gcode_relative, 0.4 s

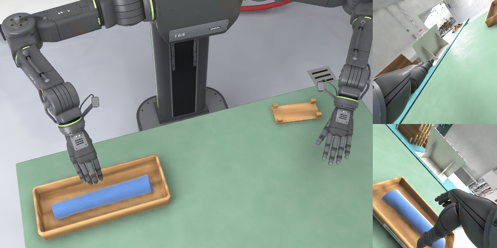R 494 -404 159, 3 1 -100, 98 18 3, 81, tips 13 -11 103, 18 89 104, 3 90 105, -11 90 102, -23 87 86. L 587 249 109, 25 -17 -95, -79 53 -30, 25, tips 47 -87 62, 22 -120 82, 4 -129 86, -15 -122 82, -33 -104 71. Base. Camera 1107 -319 1207, -53 15 -83, 27 96 0

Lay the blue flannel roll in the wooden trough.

M2
